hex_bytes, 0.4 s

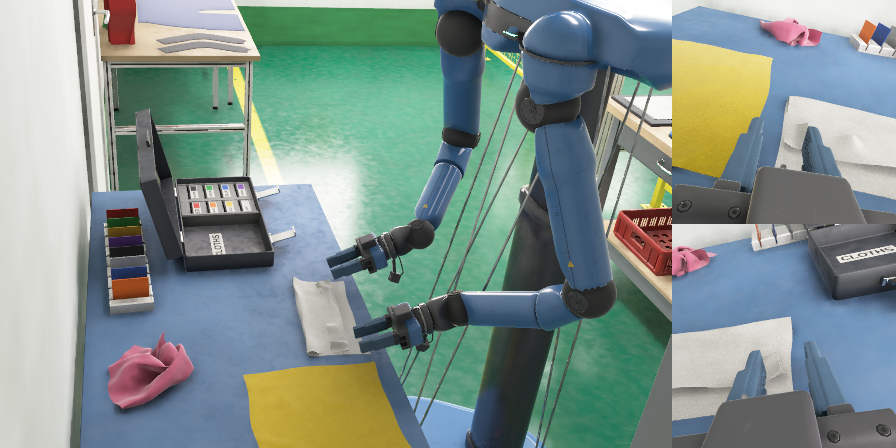R 80 1056 1624, -91 37 -21, -22 0 97, 40. L 141 1060 1356, -93 28 -22, -23 0 97, 40. Base. Camera 1102, 4 50 87, 100 -8 0

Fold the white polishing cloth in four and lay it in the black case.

8DB8ED7398005AD7FF9428EB7067528025AD802935800800800
